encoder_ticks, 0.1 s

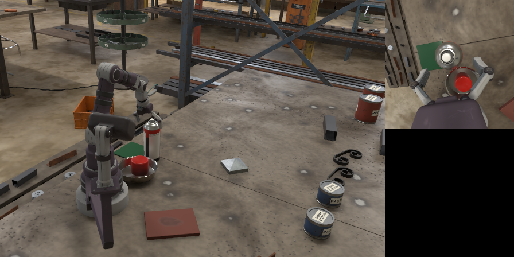R joints -49 12 1 114 1 32 0, 194 230 165, 24 28 -93, 76 -65 0, 90. Camera -21 -1085 813, 25 86 -44, 97 -26 5
1488,2189,2060,3340,2055,2414,2048,90

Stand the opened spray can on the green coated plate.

1490,2279,2061,3328,2056,2334,2046,90
